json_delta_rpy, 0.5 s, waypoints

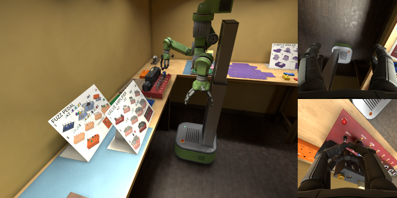R 407 -94 162, 11 9 -99, -64 77 0, 0, tips 19 -7 146, 18 6 146, -18 16 147, -18 -17 147. L 44 573 203, 0 0 -100, 99 12 0, 126, tips 18 74 147, 18 -74 147, -18 -74 147, -18 74 147. Base. Camera 71 1427 722, 28 -81 -51, -95 -30 -4

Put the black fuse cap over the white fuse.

{"right": {"position": {"x": -9.5, "y": -16.8, "z": -34.1}, "rotation": {"roll": 0.7, "pitch": -1.3, "yaw": -0.6}, "thumb": {"thumb_x": 0.0, "thumb_y": 2.0, "thumb_z": -0.9}, "index": {"index_x": 0.0, "index_y": -3.2, "index_z": -1.2}, "middle": {"middle_x": 0.0, "middle_y": -5.1, "middle_z": -1.5}, "ring": {"ring_x": 0.0, "ring_y": 5.1, "ring_z": -1.4}}, "left": {"position": {"x": 0.3, "y": 0.5, "z": -0.4}}, "base": {"forward": -0.1, "left": 0.0, "turn_left": 0.0}}
